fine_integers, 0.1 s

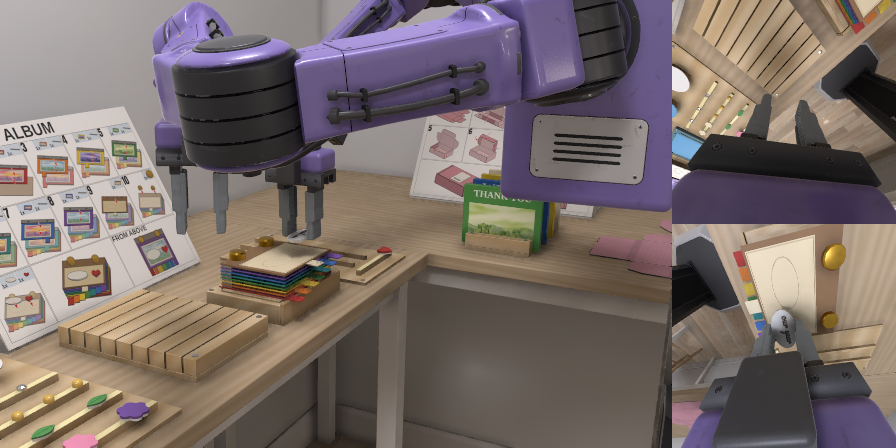R 464 -79 79, -1 -1 -100, 99 -10 -1, 32. L 480 180 152, 1 0 -100, -89 -46 0, 36. Base. Camera -8 974 400, 35 -90 -26, -93 -37 1
46401,-7878,7879,23325,21023,-245,3167,47994,17955,15184,26864,-16271,117,3551,0,0,0

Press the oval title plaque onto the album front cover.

47676,-3419,7466,23359,21035,-56,4,47168,20285,15166,26884,-16286,-10,3551,-5,-2,4
